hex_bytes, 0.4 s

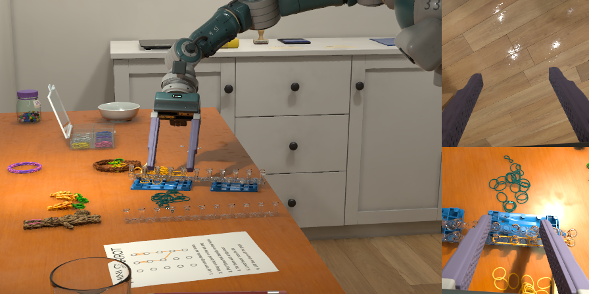R -88 356 1257, -7 74 -67, -100 -2 8, 59. L 492 356 958, -5 100 -1, 25 2 97, 80. Camera 396, 0 25 97, 100 0 0

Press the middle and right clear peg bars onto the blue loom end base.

8008008008008008006AF800800800800800800000
